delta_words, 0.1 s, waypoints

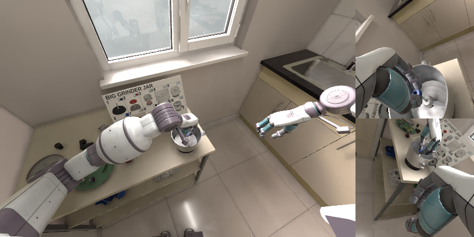R 430 535 336, 0 100 1, -98 0 20, 33, tips 22 31 153, 34 84 154, 9 85 154. L 47 578 371, -5 100 7, -72 1 -69, 10, tips 21 -42 153, 33 -72 154, 9 -73 154. Base. Camera 1513, 0 78 63, 100 0 0

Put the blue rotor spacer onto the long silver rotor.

R right 0 tipleft 1 open 1t500500500i500500500m500500500 L left 2 down 5 away 1 tipaway 0 close 10t501493498i499503499m500504498 B500500500
